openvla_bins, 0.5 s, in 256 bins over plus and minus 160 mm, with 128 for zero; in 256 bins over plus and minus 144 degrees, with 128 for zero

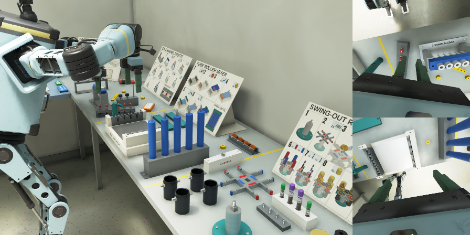R -174 -129 1409, 0 93 38, 45 34 -82, 110. L -414 -146 1873, -1 92 38, -6 -38 92, 26. Base. Camera 1508, 0 -93 -38

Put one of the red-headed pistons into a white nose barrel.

128 128 128 128 128 128 255 131 157 128 128 124 126 60 128 128 128
